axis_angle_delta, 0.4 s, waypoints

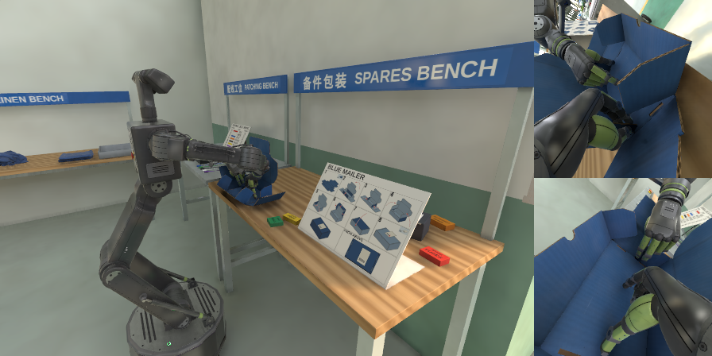R 469 -49 19, 0 3 -100, 2 100 3, 70, tips 17 -17 120, 16 93 127, 6 43 74, -10 40 66, -22 39 60. L 482 110 32, 38 -2 -92, -2 100 -3, 0, tips 16 -39 123, 25 -51 124, 6 -51 124, -10 -43 56, -22 -42 50. Base. Camera -119 -1263 543, 47 83 -31, 86 -50 -3

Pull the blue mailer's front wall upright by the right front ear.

right position: -0.9 -3.0 8.5; rotation: -0.75 0.07 0.66 0.9; gripper: 7.2; thumb: -0.1 0.4 0.3; index: -0.1 1.2 -0.3; middle: 0.0 0.0 0.0; ring: 0.0 0.0 0.0; little: 0.0 0.0 0.0
left position: 0.1 0.1 -0.7; rotation: 0.46 0.87 0.20 0.7; thumb: 0.5 -3.1 -1.6; index: -0.6 1.6 -0.9; middle: -0.1 1.4 -0.8; ring: 0.0 0.0 0.0; little: 0.1 0.1 0.0
base: 0.0 0.0 0.0
